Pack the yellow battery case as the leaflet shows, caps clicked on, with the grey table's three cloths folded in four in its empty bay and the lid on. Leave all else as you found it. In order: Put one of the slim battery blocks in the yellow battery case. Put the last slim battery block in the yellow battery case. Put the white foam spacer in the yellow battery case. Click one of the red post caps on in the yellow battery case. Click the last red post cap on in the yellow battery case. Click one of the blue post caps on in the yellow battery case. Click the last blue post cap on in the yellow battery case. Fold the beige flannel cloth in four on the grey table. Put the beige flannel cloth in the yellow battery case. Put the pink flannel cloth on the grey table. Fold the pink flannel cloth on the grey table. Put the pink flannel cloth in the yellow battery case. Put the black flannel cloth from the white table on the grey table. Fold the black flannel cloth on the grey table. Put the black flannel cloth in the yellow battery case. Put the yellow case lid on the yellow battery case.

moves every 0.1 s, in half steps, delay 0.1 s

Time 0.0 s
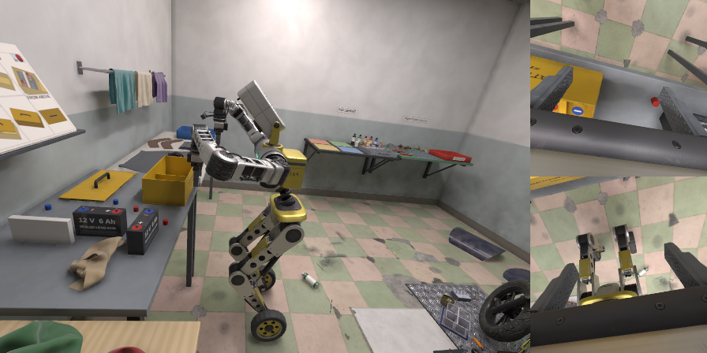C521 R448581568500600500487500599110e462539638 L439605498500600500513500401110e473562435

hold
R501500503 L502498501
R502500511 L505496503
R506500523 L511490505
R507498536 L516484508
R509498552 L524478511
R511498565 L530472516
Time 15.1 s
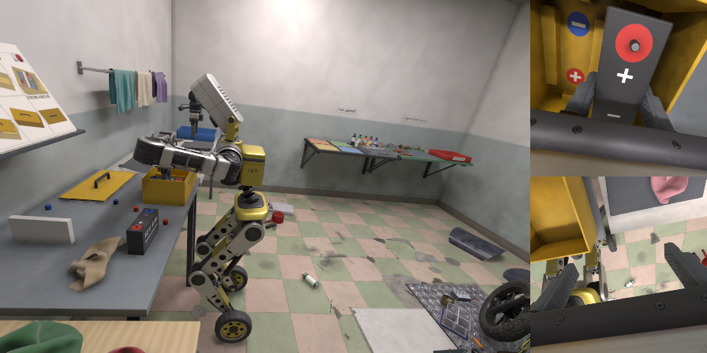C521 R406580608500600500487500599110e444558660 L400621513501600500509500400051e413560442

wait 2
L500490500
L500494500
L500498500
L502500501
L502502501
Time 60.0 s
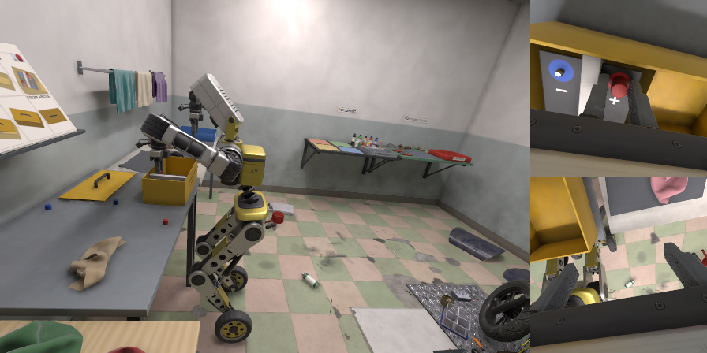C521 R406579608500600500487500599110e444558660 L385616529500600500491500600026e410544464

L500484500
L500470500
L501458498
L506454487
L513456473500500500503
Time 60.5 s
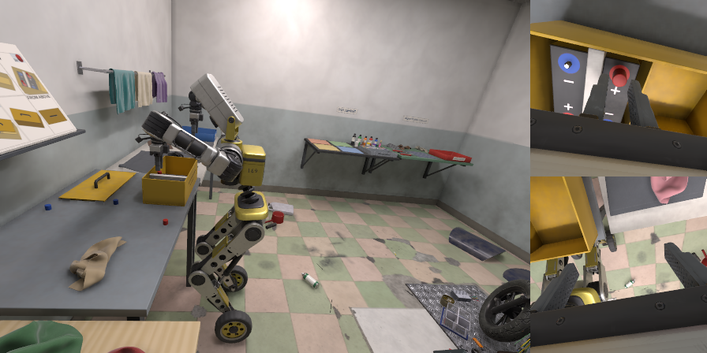C521 R406579608500600500487500599110e444558660 L385608529500600500491500600026e412542463

L525472452e530480452
L534490431
L538498422
L537500419
L539500420
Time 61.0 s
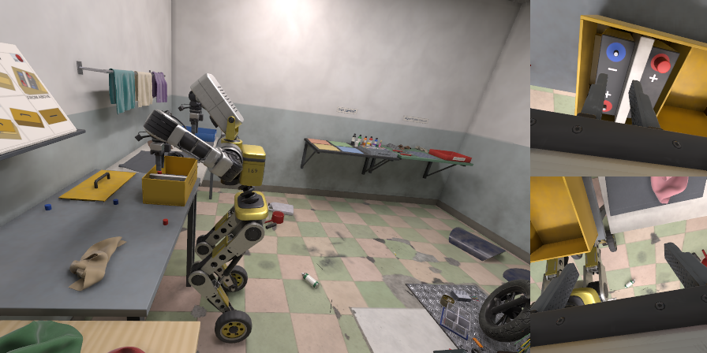C521 R406579608500600500487500599110e444558660 L392603514500600500491500600029e420539448

L539500420498500499503
L540500419
L539500420e566520431
L537500419e570524436
L539500420501500498503e571534437
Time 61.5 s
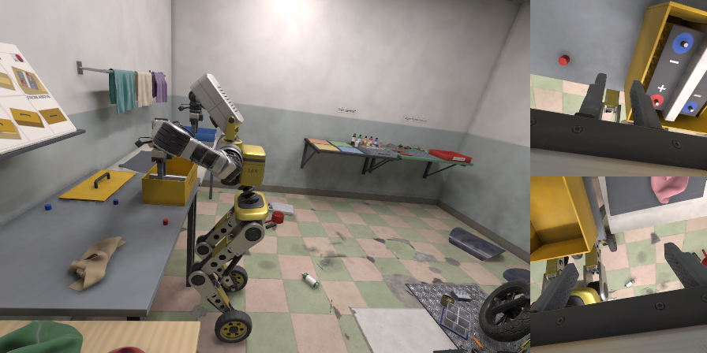C521 R406580608500600500487500599110e444558660 L404603489499600500491500600032e436543427

L539500420e576540440
L539502420498500499500
L536508425
L530516434
L520542456
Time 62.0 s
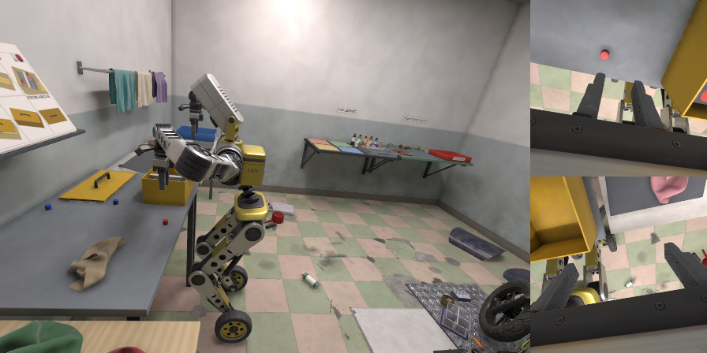C521 R406579608500600500487500599110e444558660 L414604468500600501491499600035e457555412

L510568478
L504578491
L502574497
L501562498
L501550498
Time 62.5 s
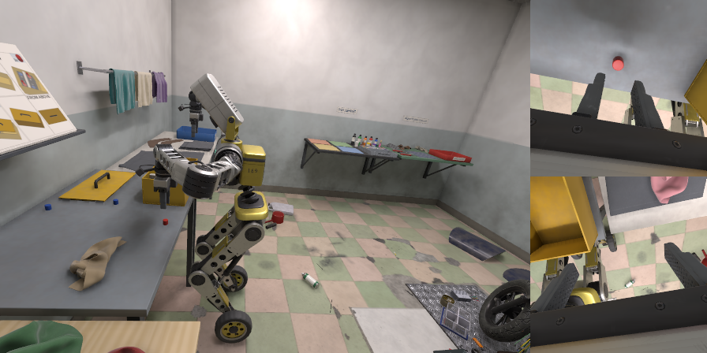C521 R406579608500600500487500599110e444558660 L417621463500600500491500600035e463567408

L501534498
L500518500
L500508500
hold
hold
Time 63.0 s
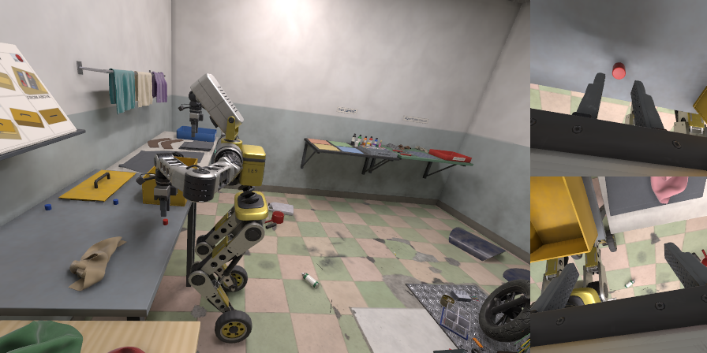C521 R406579608500600500487500599110e444558660 L417629463500600500491500600035e463569407

L500504500e499494502
L500508500
L500514500
L500522500
L500530500
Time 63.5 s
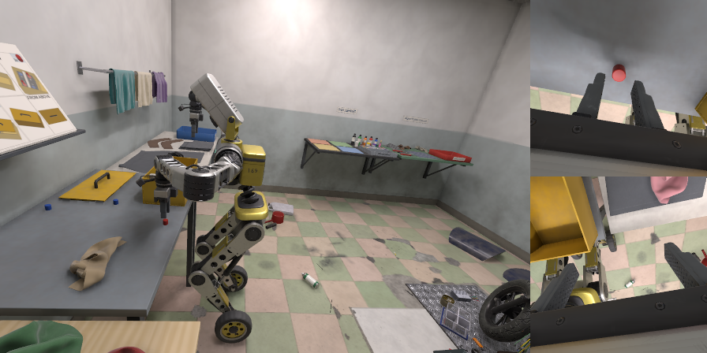C521 R406579608500600500487500599110e444558660 L417632463500600500491500600035e462569407

L500534500500500500497
L498532499
L498526499
L500518500
L500510500
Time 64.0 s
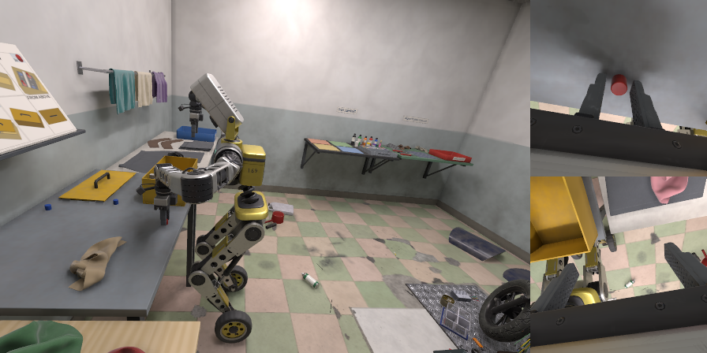C521 R406579608500600500487500599110e444558660 L417640463500600500491500600032e461571407

L500504500
hold
hold
L500500500500500500468
hold
hold
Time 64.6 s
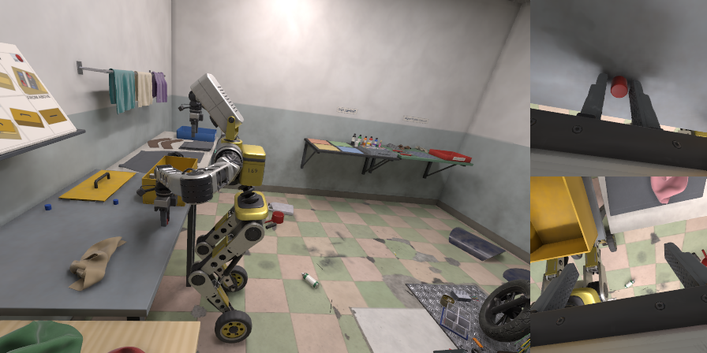C521 R406579608500600500487500599110e444558660 L417641463500600500491500600019e461571407

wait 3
L500494500
L499484502
L499472502
L500458500
L500442500
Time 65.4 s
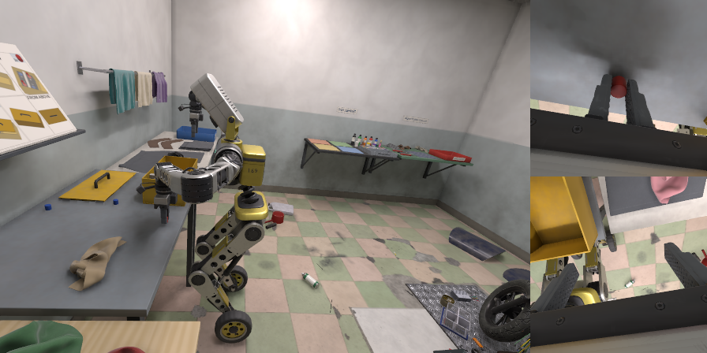C521 R406579608500600500487500599110e444558660 L417637463500600500491500600019e461570407

L501430503
L498422503
L498418503
L501418503
L500422507e494466508
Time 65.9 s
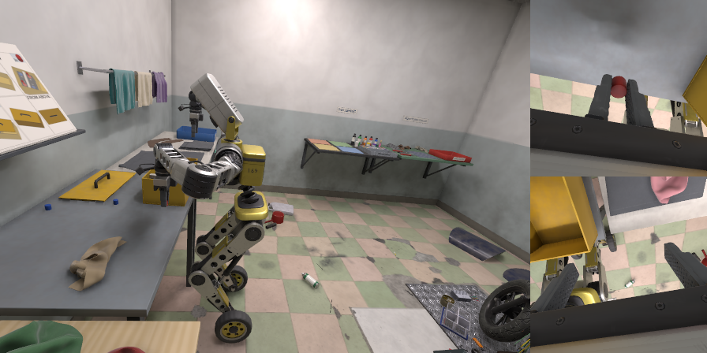C521 R406579608500600500487500599110e444558660 L417618463500600500491500600019e462566408

L497444529e476456515
L496466553e458450523
L494484570
L493496582
L495500586
